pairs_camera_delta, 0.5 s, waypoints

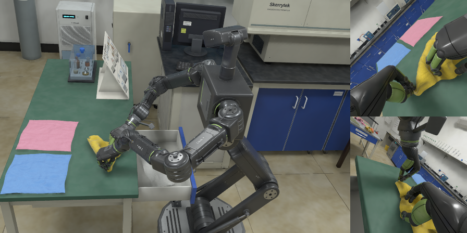R -275 168 1702, -30 91 29, -60 5 -80, 29, tips 15 25 125, 24 69 125, 6 69 126, -10 40 66, -21 39 59. L -304 223 1601, -10 83 55, 98 17 -8, 0, tips 14 -41 124, 26 -46 124, 7 -47 126, -10 -43 56, -22 -42 51. Base. Camera 1918, 9 -83 -55

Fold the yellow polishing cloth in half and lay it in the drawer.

R: position x=+0 y=+1 z=+1 rotation rx=+0.2 ry=+0.2 rz=-0.3 grip=+4 thumb thumb_x=+0 thumb_y=-4 thumb_z=+1 index index_x=+0 index_y=-1 index_z=+0 middle middle_x=+0 middle_y=+1 middle_z=-1 ring ring_x=+0 ring_y=+0 ring_z=+1 little little_x=+0 little_y=+0 little_z=+1 | L: position x=+0 y=+1 z=-2 thumb thumb_x=+5 thumb_y=-29 thumb_z=-14 index index_x=-7 index_y=+13 index_z=-6 middle middle_x=-3 middle_y=+14 middle_z=-9 ring ring_x=+0 ring_y=+0 ring_z=+0 little little_x=+1 little_y=+0 little_z=+1 | base forward=+0 left=+0 turn_left=+0.0
